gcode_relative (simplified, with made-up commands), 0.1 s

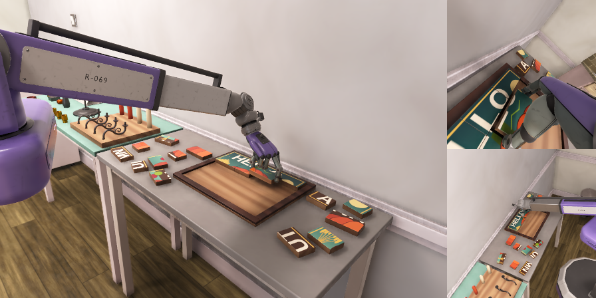R 727 169 777, 0 2 -100, 37 -93 -2, 90, tips 15 -6 122, 23 99 120, 7 99 123, -8 28 64, -17 31 56. Base. Camera 230 -632 1258, 36 84 -40, 92 -39 2

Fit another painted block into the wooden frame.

G91 G1 X0.2 Y-0.5 Z-2.8 A1.7 B0.7 C0.0 S75.0
